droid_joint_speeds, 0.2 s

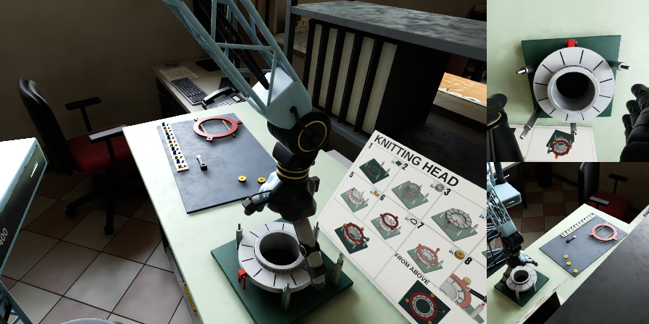R joints 24 39 19 107 -22 39 -91, 686 -114 114, -2 -3 -100, -16 99 -3, 152, tips 0 -116 159, 30 113 163, 0 114 163, -30 114 162. Torso joints 580. Base. Camera 476 -516 632, 23 79 -57, 96 -28 0

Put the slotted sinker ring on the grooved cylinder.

[0.06, -0.18, 0.08, -0.03, 0.09, 0.21, -0.07, 0.00, 0.000, 0.000, 0.000, 0.000, 0.000, 0.000, 0.000, 0.000, 0.000, 0.000, 0.000, 0.000, -0.001, 0.000, 0.000, 0.00]
